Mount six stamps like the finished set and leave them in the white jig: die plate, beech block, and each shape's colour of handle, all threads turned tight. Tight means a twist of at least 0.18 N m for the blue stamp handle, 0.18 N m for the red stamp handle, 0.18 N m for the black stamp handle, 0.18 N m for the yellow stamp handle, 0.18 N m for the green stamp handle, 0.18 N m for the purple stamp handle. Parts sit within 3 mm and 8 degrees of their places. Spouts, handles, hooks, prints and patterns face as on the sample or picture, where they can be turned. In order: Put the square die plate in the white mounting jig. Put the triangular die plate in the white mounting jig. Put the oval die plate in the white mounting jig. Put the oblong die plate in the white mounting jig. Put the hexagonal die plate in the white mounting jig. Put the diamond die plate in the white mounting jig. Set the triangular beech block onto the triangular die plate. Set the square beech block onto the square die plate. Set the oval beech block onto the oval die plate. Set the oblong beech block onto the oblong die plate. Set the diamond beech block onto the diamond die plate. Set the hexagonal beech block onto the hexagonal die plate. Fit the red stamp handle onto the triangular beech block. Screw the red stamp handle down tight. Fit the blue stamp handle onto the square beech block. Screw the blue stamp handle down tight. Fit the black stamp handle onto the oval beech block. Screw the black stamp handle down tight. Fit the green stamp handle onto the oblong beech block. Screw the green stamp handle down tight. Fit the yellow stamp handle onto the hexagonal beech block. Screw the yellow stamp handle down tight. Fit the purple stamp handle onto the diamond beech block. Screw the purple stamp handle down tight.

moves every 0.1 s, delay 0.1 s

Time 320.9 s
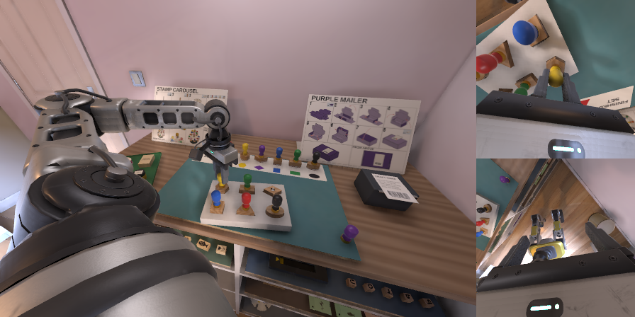C535 R576515240500600500564500423110e587481171 L487590347500600500451500587025e418530329 E550535

L500501500500557500500
L499501500500557500500
L499501500500557500500
L500501500500557500500
L500501500500558500500
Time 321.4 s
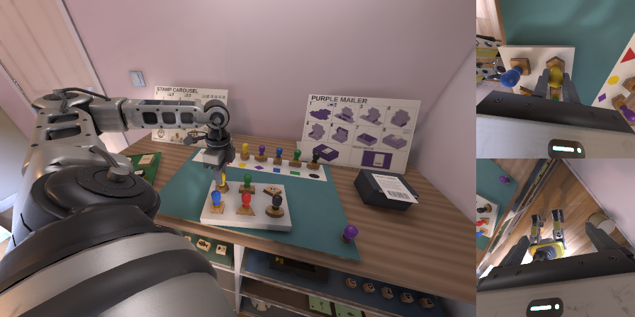C535 R576515240500600500564500423110e586481171 L487590347500600500551500586025e417530329 E550535

L500501501500558500500
L500501501500557500500
L500501500500556501500
L500501500500548501500
L500501500500537500500
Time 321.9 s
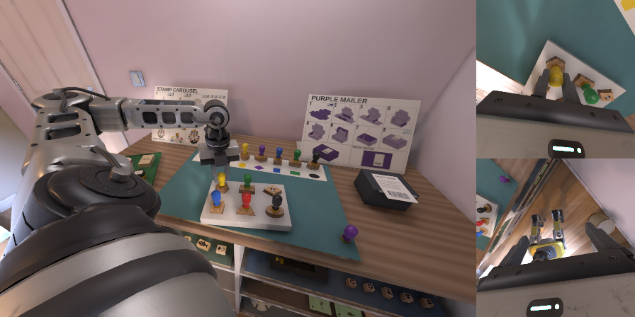C535 R576515240500600500564500423110e586481171 L487590347500600500600500502026e418530329 E550535

L500501500500527500500
L500501500500521500500e500504501
L500500500500513500500
hold
hold
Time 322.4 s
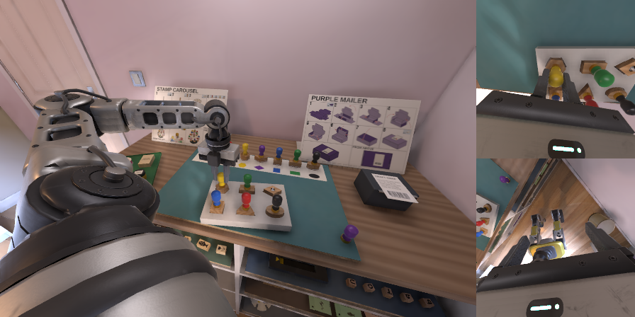C535 R576515240500600500564500423110e587481171 L487590347500600500594500466025e418531329 E550535

L500500501500500500513
hold
hold
hold
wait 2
L500500500500500500462
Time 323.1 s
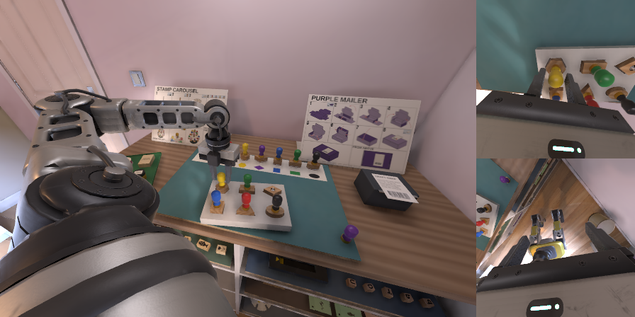C535 R576515240500600500564500423110e586481171 L487590347500600500594500466038e418531329 E550535

hold
hold
hold
L501500500500504500500
L501500500500512500500
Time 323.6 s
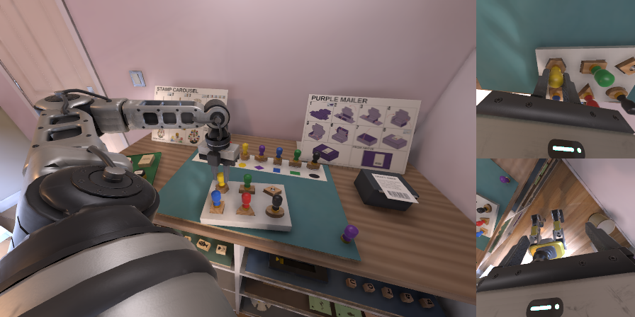C535 R576515240500600500564500423110e586481171 L487590347500600500594500466025e418531329 E550535

L500501500500517500500
L500501499500519500500
L500501499500520500500
L500501500500521500500
L500500500500516500500
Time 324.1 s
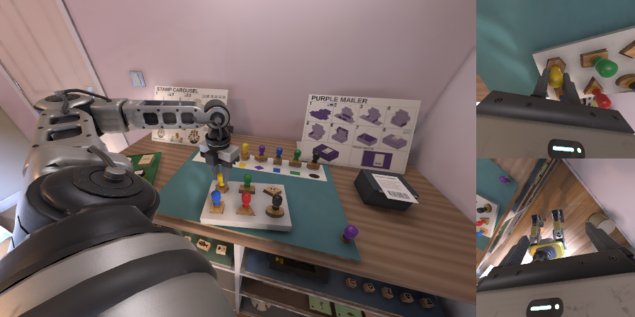C535 R576515240500600500564500423110e587481172 L487590347500600500580500440026e418531329 E550535

L501500500500508500500
hold
L500500500500502500500
hold
hold
L500500500500501500513
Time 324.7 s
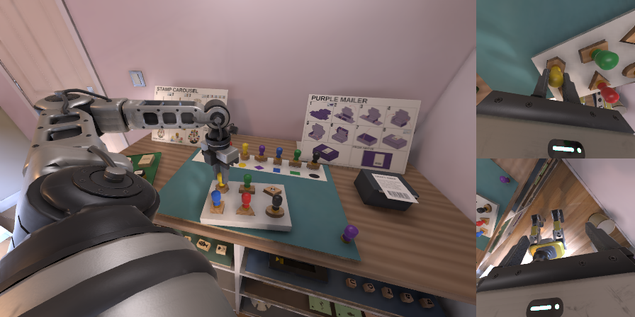C535 R576515240500600500564500423110e586481171 L487590347500600500574500432025e418531329 E550535

hold
hold
hold
hold
hold
L500493500500499500500
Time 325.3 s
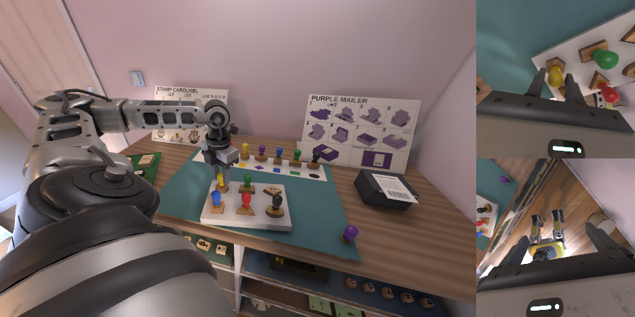C535 R576515240500600500564500423110e586481171 L487590347500600500573500432038e418531329 E550535

L501484500500497500500
L502477499500490500500
L506476497500482500505
L521483491500473500500
L536492484500465500500
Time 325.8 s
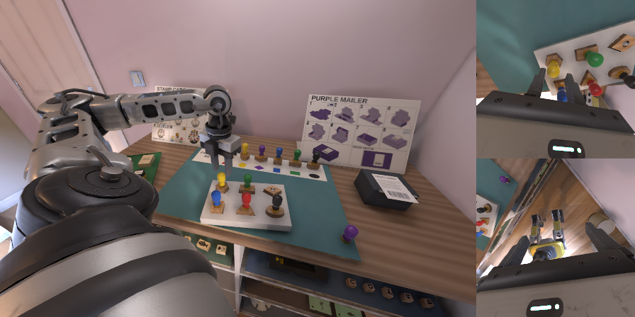C535 R576515240500600500564500423110e587481172 L491580345500600500588500452038e421533332 E550535

L546498479500459500500
L550499476500455500500
L553500475500453500500e560523524
L554501474500451500500e559506519
L556500474500450499500e559494514
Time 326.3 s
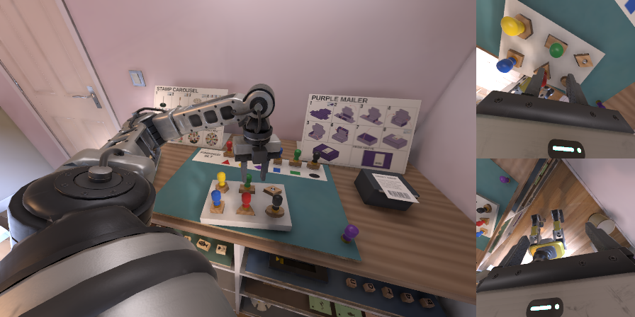C535 R576514240500600500564500423110e586481171 L518579333499600500595501531043e450545345 E550535

L556500473500449499500e559488509
L556500473500448500500e561487504
L557500473500448500500e562486498
L557500473500448499500e561491492
L557500473500448499500e558496487
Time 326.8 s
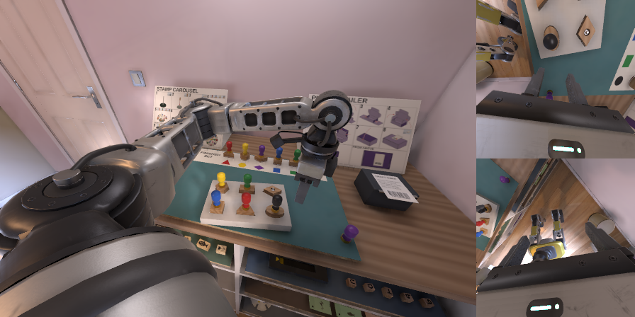C535 R576515240500600500564500423110e586481171 L548580319499600500531500595043e483539345 E550535

L556504474500449499500
L555507475500450499500
L543516480500459499500
L527525487500472499500
L513525494500485499500
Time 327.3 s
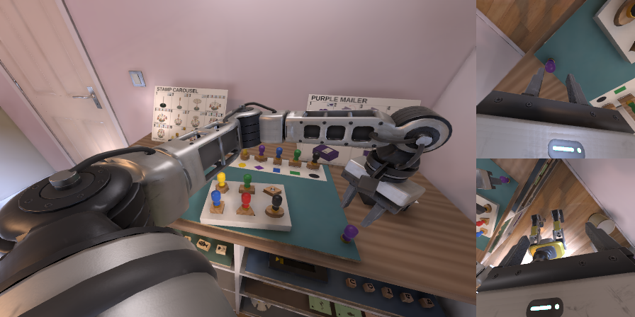C535 R576515240500600500564500423110e586481172 L571586307499600500456499590043e506541336 E550535

L505517498
L501508500
hold
hold
L500500500
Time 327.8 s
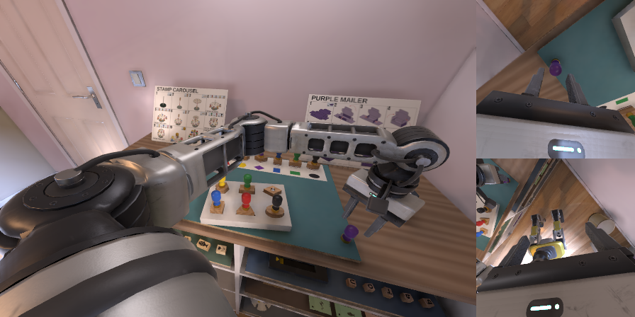C535 R576515240500600500564500423110e586481171 L573590307500600500452500588043e507543335 E550535

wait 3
L500505500500500500496
L500511500
L500518500
L500521500
L500519500
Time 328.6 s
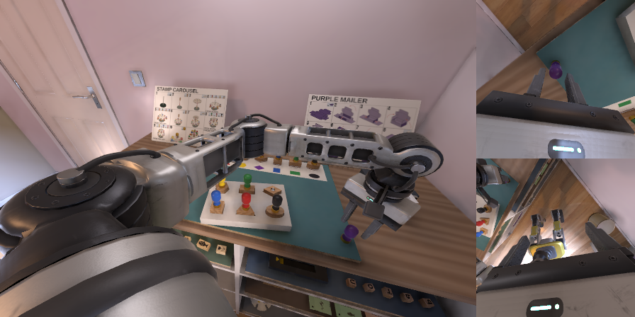C535 R576515240500600500564500423110e586481171 L573596306500600500452500588039e507547335 E550535

L500512500500500500493
hold
L500502500500500500468
L500500500
hold
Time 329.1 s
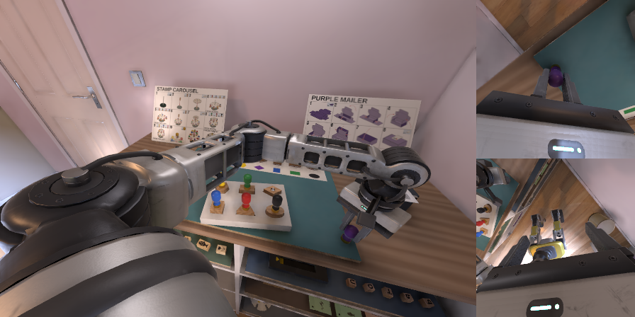C535 R576515240500600500564500423110e586481171 L573600306500600500452500588025e507548334 E550535

hold
L500499500
L500492500500499500500
L499482501500496500500
L494470505500480500500
L488463510500463500500
L477469519500453500500
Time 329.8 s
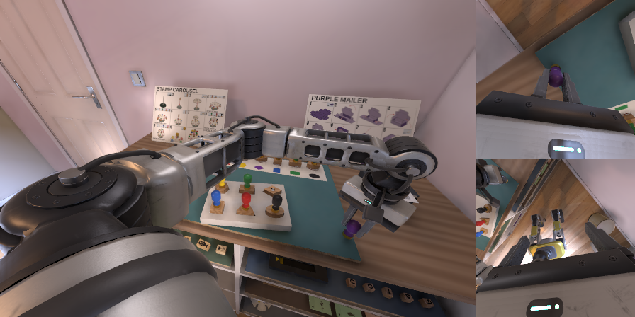C535 R576515240500600500564500423110e586481171 L571591308500600500435500576025e504543337 E550535

L468481527500449500500
L463492532500447500500
L461497532499446500500
L461500532499446501500
L461500532500447501500
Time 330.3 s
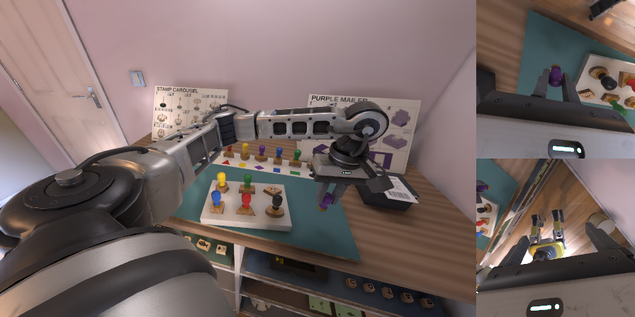C535 R576515240500600500564500423110e586481171 L553584323501600500400501492025e483543345 E550535

L461501532500447501500
L462501532500448500500
L464502530500454500500
L468504526500463501500
L480506517500479501500
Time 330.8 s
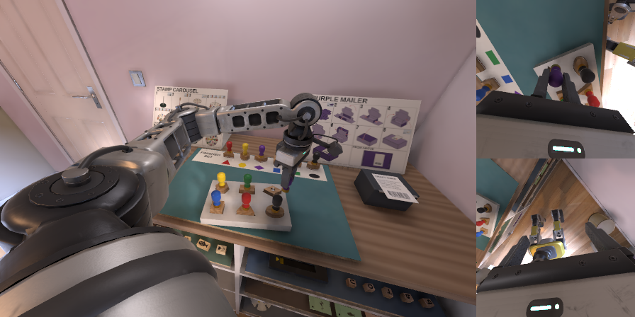C535 R576515240500600500564500423110e587481171 L534584339500600500445500417025e461543347 E550535

L491507509
L497505503500499500500
hold
hold
hold
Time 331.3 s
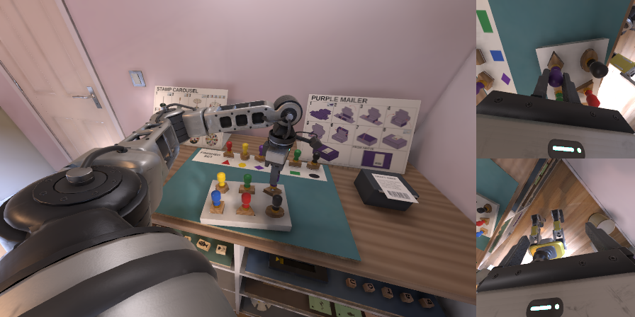C535 R576515240500600500564500423110e586481171 L529587343500600500456500410025e458543346 E550535

hold
hold
L500500500
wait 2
L500501500
L500502500
L500504500
L500505500
L500504500
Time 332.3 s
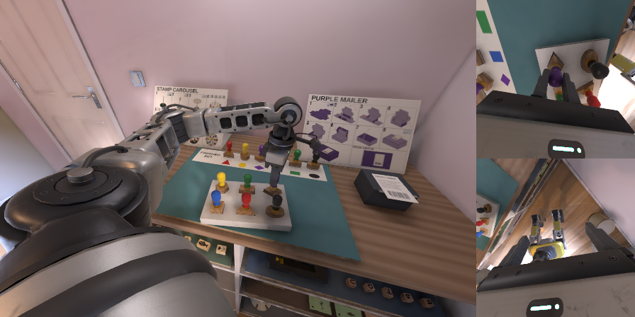C535 R576515240500600500564500423110e586481171 L530588343500600500456500410025e458544346 E550535

L500504500
L500503500
L500502500500504500500
L500501500500524500500e499498500
L500501500500546500500
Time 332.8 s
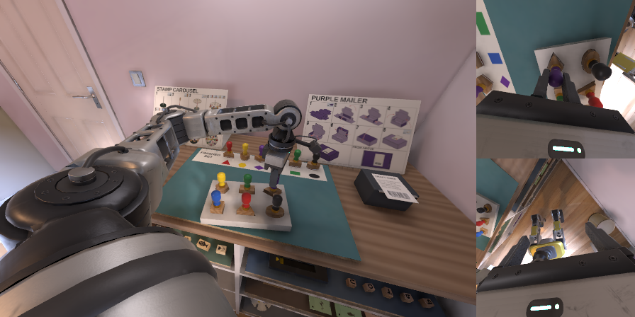C535 R576515240500600500564500423110e587481171 L530589343500600500444500417025e458544346 E550535

L500501500500558500500
L500501500500560500500
L500501500500560500500
L500501500500560500500e499498500
L500501500500560500500
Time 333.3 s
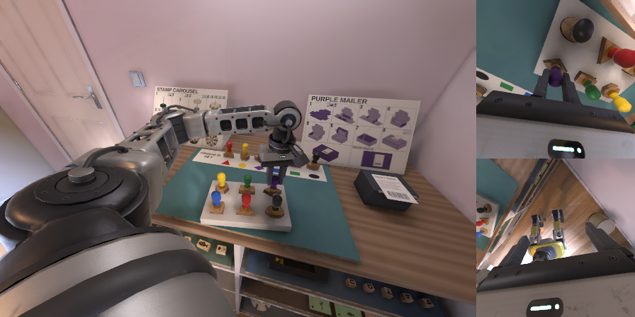C535 R576515240500600500564500423110e587481171 L530590343500600500401500510025e458544346 E550535

L500501500500560500500
L500501500500560500500
L500501500500560500500
L500501500500560500500
L500501500500560500500
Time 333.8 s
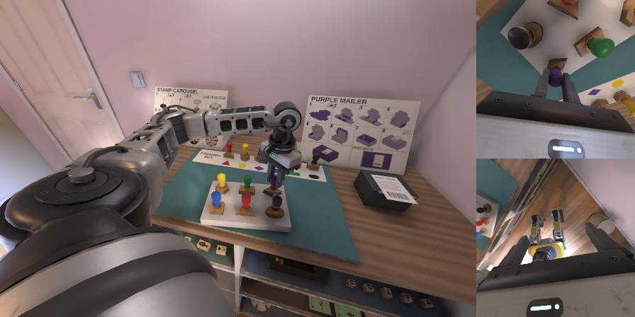C535 R576516240500600500564500423110e587481171 L530590343500600500464500593025e458544346 E550535

L500501500500560500500e499495501
L500501500499560500500
L500501500499560500500
L500501500500560500500
L500501500500560500500
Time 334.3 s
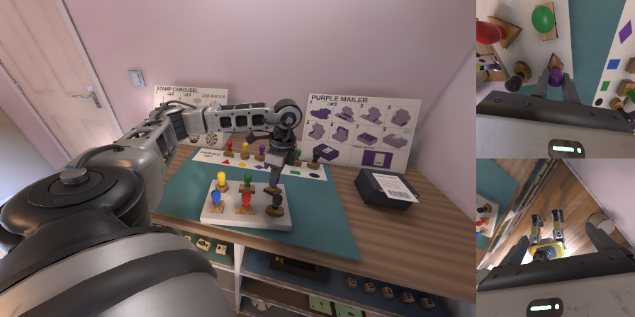C535 R576514240500600500564500423110e586481172 L530589343500600500566500575025e458541347 E550535

L500501500500560500500
L500501500500560500500
L500501500500560500500
L500501500500560500500
L500501500500560500500e500497500
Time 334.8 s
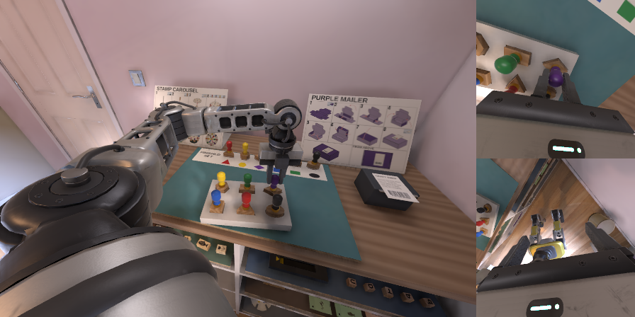C535 R576514240500600500564500423110e586481172 L530589343500600500597500476025e458542347 E550535

L500501500500560500500
L500501500500560500500
L500501500500560501500
L500501500500556501500
L500501500500536500500
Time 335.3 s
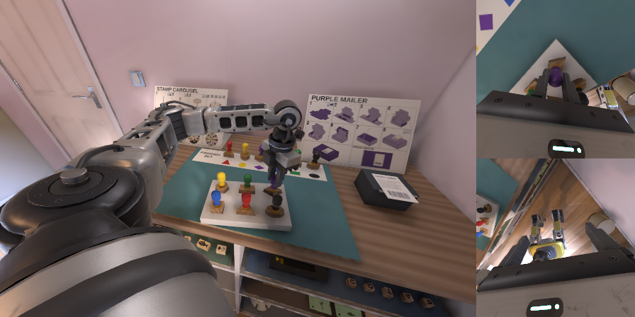C535 R576515240500600500564500423110e586481172 L530589343500600500525500403025e458541347 E550535

L500501500500514500500
hold
hold
L500501500500500500510
L500501500500500500509
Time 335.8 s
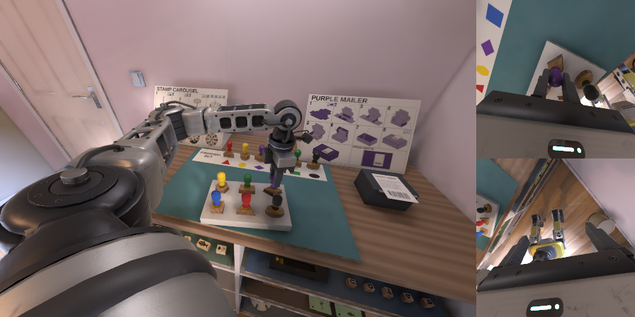C535 R576515240500600500564500423110e586481172 L530589343500600500512500401025e458541347 E550535

hold
L500500500500499500500
L500500500500495500500
L500500500500475500500
L500499500500453500500e501499500
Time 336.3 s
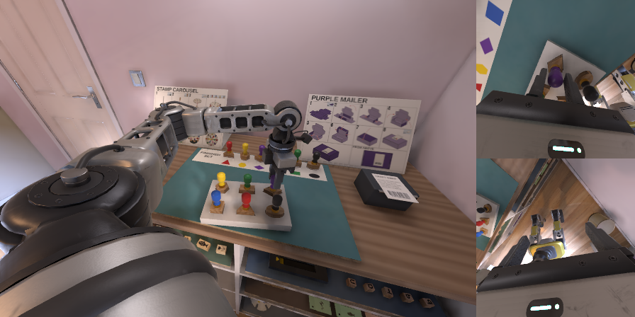C535 R576515240500600500564500423110e586481171 L530590343500600500527500404034e458542347 E550535

L500499500500441500500
L500500500500439500500
L500501500500439500500
L500500501500439500500e499499500
L500499500500439500500
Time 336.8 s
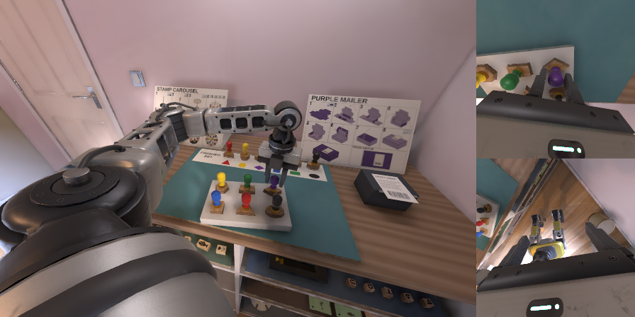C535 R576515240500600500564500423110e586481171 L529590343500600500595500469034e458542346 E550535

L500499500500439500500
L500500500500439500500
L500501500500439500500
L500500500500439500500
L500500500501439500500e501499500
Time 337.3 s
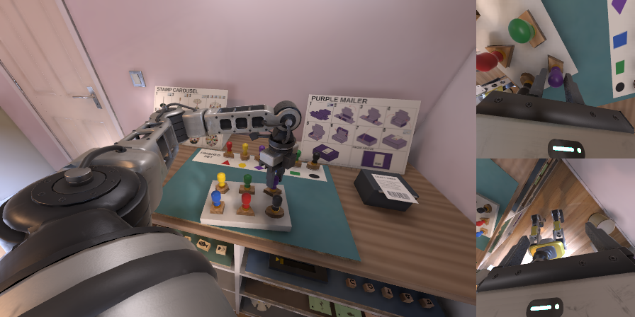C535 R576515240500600500564500423110e587481171 L529590343500600499562500579034e458543346 E550535

L500500500501439500500
L500500500500439500500
L500500500500439500500
L500500500500439500500e501500500
L500500500500439500500
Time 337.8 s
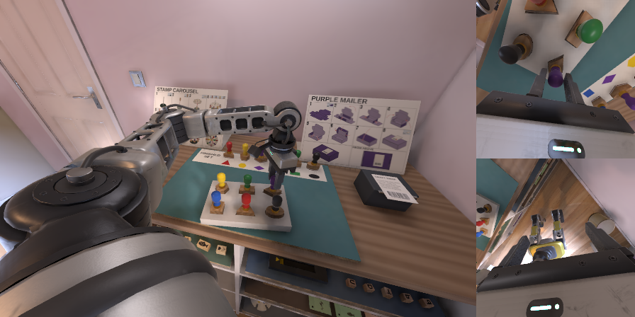C535 R576515240500600500564500423110e587481171 L530590343500600500467500594034e458543346 E550535

L500500500500439500500
L500500500500439500500
L500500500500439500500e500499500
L500500500500440500500
L500500500500439500500
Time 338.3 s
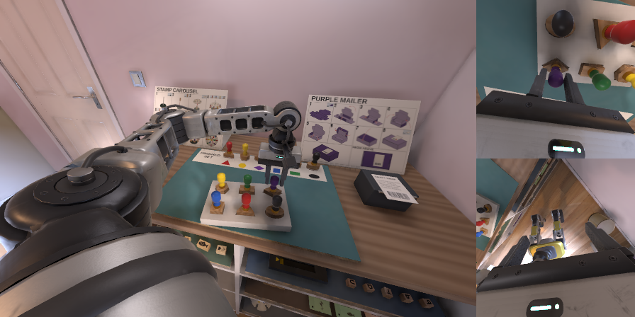C535 R576515240500600500564500423110e587481171 L530590343500600500400500501034e458544346 E550535

L500500500500439500500
L500500500500439500500
L500500500500439500500e501499500
L500500500500443500482
L500500500500464500500
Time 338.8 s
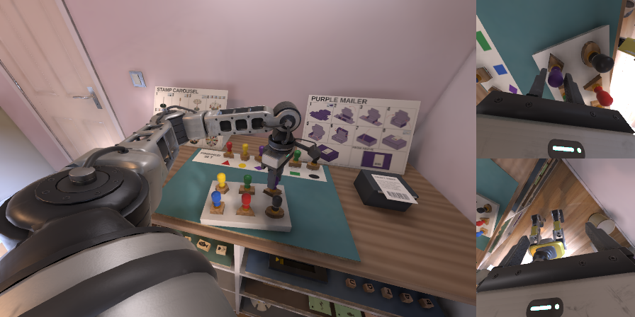C535 R576516240500600500564500423110e587481171 L530590343500600500454500411033e458544346 E550535

L500500500500486500500
hold
L500500500500504500500
L500500500500525500500
L500501500500548500500
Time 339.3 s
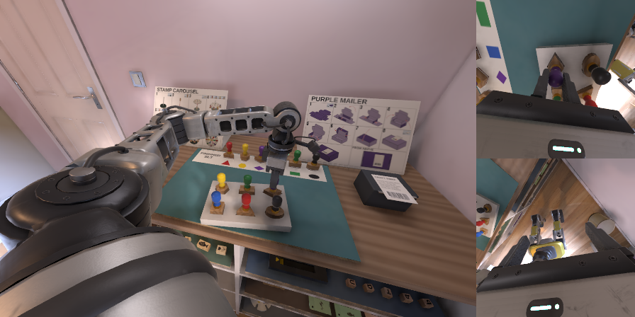C535 R576516240500600500564500423110e587481171 L530590343500600500452500412025e458544346 E550535

L500501500500559500500
L500500500500561500500
L500500500500561500500
L500500500500561500500
L500501500500561500500e500495501
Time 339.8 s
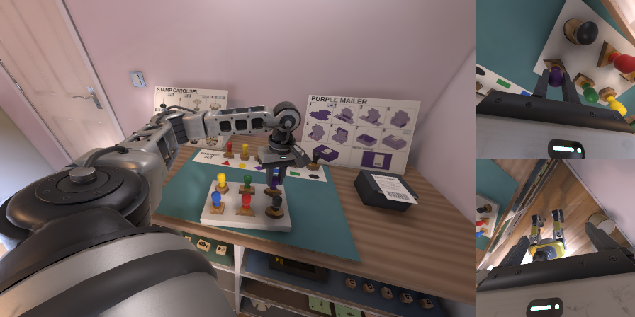C535 R576516240500600500564500423110e587481171 L530590343500600500400500503025e458544346 E550535

L500501500500561500500
L500500500500561500500
L500500500500561500500
L500500500500561500500
L500500500500561500500
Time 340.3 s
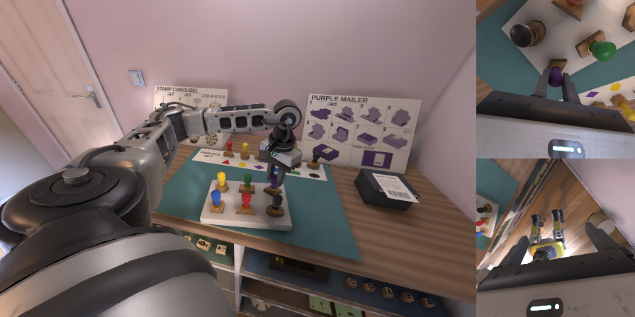C535 R576514240500600500564500423110e586481172 L530589343500600500458500591025e458542347 E550535

L500501500500561500500
L500501500500561500500
L500500500500561500500
L500500500500561500500e499497500
L500501500500561500500
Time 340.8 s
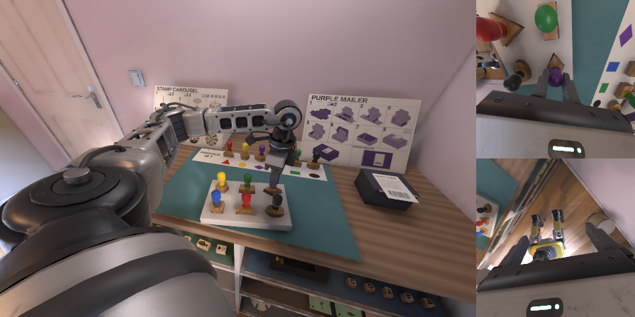C535 R576515240500600500564500423110e586481171 L529590343500600500563500577025e458542346 E550535

L500500500500561500500
L500500500500561500500
L500501500500561500500
L500501500499561500500
L500500500499561500500
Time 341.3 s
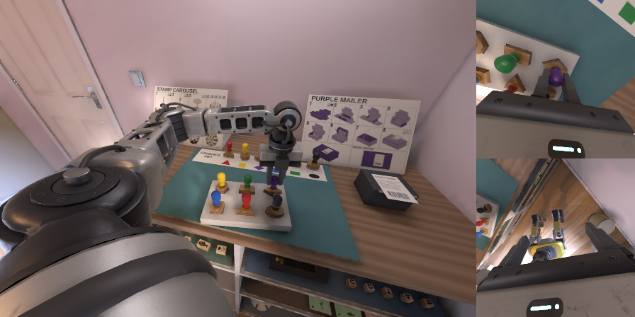C535 R576515240500600500564500423110e587481171 L530590343500600500597500478025e458542347 E550535

L500500500500561500500e499497500
L500500500500561500500
L500500500500561500500
L500501500500557500500
L500500500500537500500
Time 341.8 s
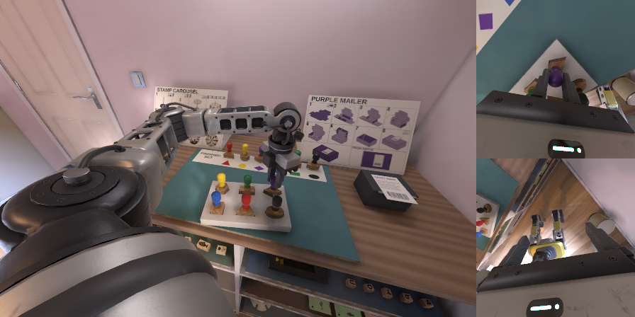C535 R576516240500600500564500423110e587481171 L530591343500600500525500403025e458542346 E550535

hold
hold
L500500500500500500500
L500500500500500500510
L500500500500500500509
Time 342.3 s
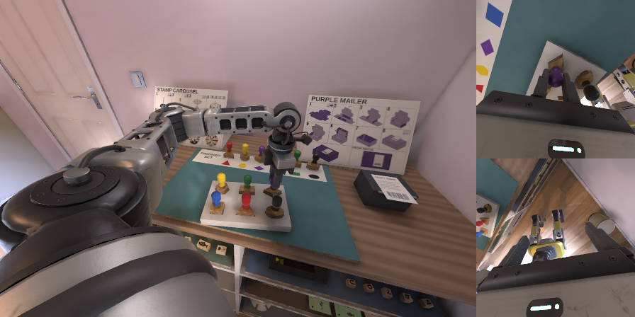C535 R576516240500600500564500423110e587481171 L530591343500600500513500401036e458542346 E550535

hold
hold
L500500500500496500500
L500500500500475500500
L500500500500453500500
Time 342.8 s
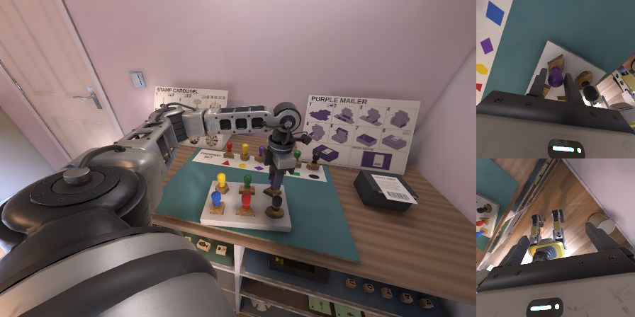C535 R576516240500600500564500423110e587481171 L529591343500600500527500404034e458543346 E550535

L500500500500442500500e500497501
L500500500500439500500
L500500500500439500500
L500500500500439500500
L500500500500439500500
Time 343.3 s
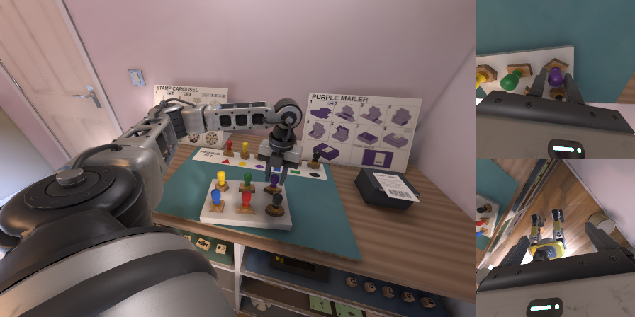C535 R576513240500600500564500423110e586481172 L530589343500600500598500479034e458540347 E550535

L500500500500439500500
L500500500500439500500
L500500500500439500500
L500500500500439499500
L500500500500439500500
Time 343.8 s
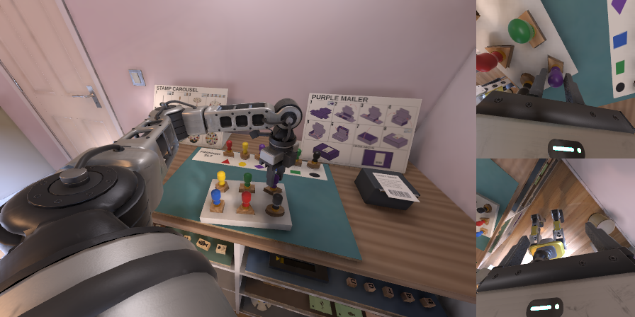C535 R576514240500600500564500423110e586481172 L530589343500600500562500579034e458541347 E550535

L500500500500439500500e500497500
L500500500500439500500
L500500500500439500500
L500501500500439500500
L500500500500439500500
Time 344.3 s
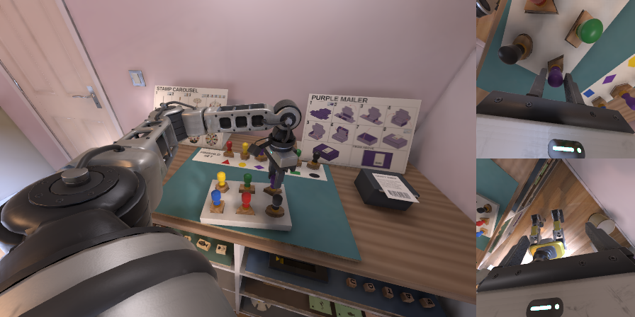C535 R576514240500600500564500423110e586481172 L530589343500600500456500590034e458542346 E550535

L500500500500439500500
L500500500500439500500
L500500500500439500500
L500500500500439501500
L500500500500439501500e501499500
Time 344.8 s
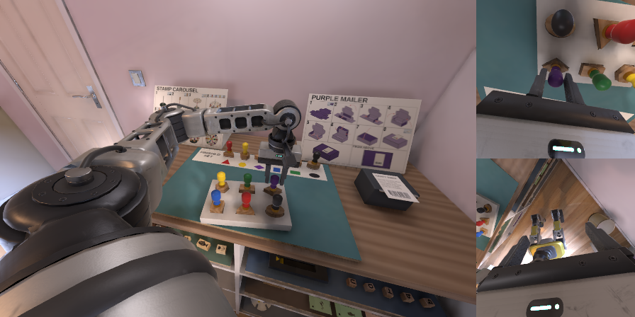C535 R576514240500600500564500423110e586481172 L529589343500600500400500501034e458543346 E550535

L500500500500439500500
L500500500500439500500
L500500500500439500500
L500500500500443500482
L500500499500464500500
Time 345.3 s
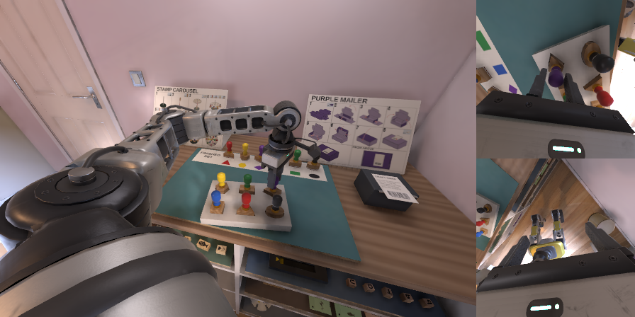C535 R576515240500600500564500423110e587481171 L529590343500600500454500411026e458544346 E550535

hold
L500500500500498500500
L500500500500504500500
L500500500500525500500e500497500
L500500500500547500500
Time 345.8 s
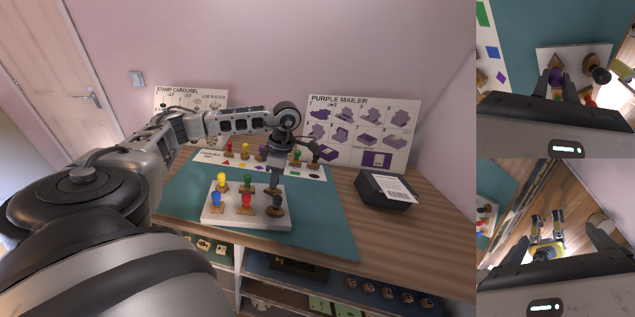C535 R576515240500600500564500423110e587481171 L529590343500600500451500413025e458544346 E550535

L500500500500558500500
L500500500500561500500
L500500500500561500500
L500500500500561500500
L500500500500561500500
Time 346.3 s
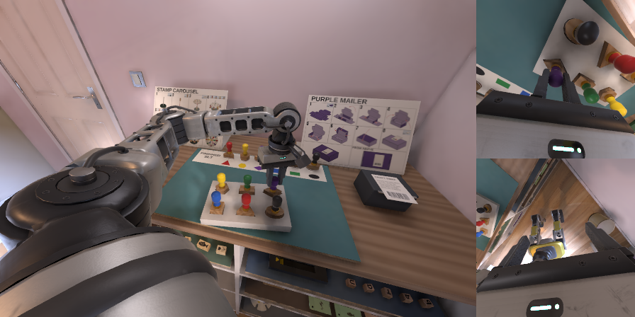C535 R576516240500600500564500423110e587481171 L530591343500600500400500503025e458544346 E550535

L500500500500561500500e500495501
L500500500500561500500
L500500500500561500500
L500500500500561500500
L500500500500561500500
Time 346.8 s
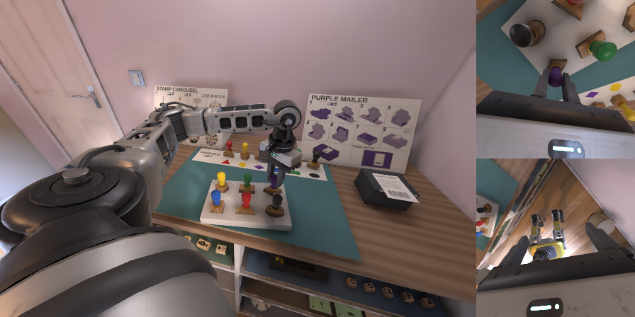C535 R576514240500600500564500423110e586481172 L530589343500600500458500591025e458542346 E550535

L500500500500561500500
L500500500500561500500
L500500500500561500500
L500500500500561500500e500497500
L500500500500561500500
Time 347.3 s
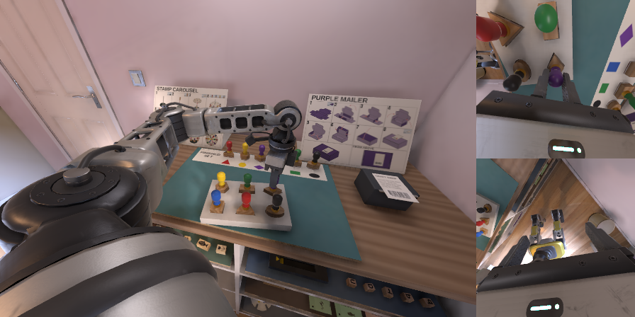C535 R576515240500600500564500423110e586481171 L530590343500600500563500578025e458542346 E550535

L500500500500561500500
L500500500500561500500
L500500500500562500500
L500500500500562500500
L500500500500561500500
